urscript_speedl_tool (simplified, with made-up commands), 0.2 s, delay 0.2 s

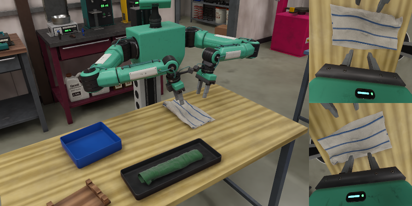R 101 640 1197, 22 97 9, 35 0 -94, 45. L 223 640 1261, -21 97 -11, -45 0 89, 45. Base. Camera 736, -2 48 88, 100 4 0

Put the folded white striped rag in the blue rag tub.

right: speedl(in_tool([0.000, 0.000, 0.000, 0.00, 0.00, 0.00]), a=5)
right: rq_move(151)
left: speedl(in_tool([0.000, 0.000, 0.000, 0.00, 0.00, 0.00]), a=5)
left: rq_move(150)
set_base([0.000, 0.000, 0.00])
